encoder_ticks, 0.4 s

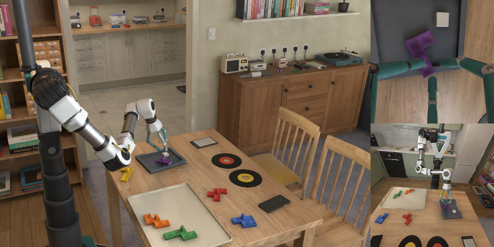R joints 33 7 -57 97 18 -93 83, 575 73 859, 34 11 -93, 87 -42 26, 28, tips 0 -20 199, 17 10 199, -17 10 199. Torso joints 457. Base. Camera -83 -1588 1802, 39 82 -41, 90 -43 0
2419,2126,1403,3153,2248,995,2994,28,0,-20,199,17,10,199,-17,10,199,457,0,0,2048

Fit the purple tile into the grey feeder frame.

2410,2124,1379,3098,2239,1051,2998,28,0,-20,200,17,10,199,-17,11,199,457,0,0,2048
